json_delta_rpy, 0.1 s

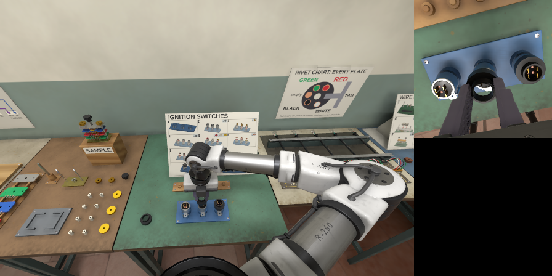R 581 1 100, 0 0 -100, 0 -100 0, 27. Base. Camera 254 -4 682, 75 -4 -66, -5 -100 0

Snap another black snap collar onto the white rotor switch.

{"arm": {"position": {"x": -1.4, "y": -0.2, "z": -8.7}, "grip": 0.17}}
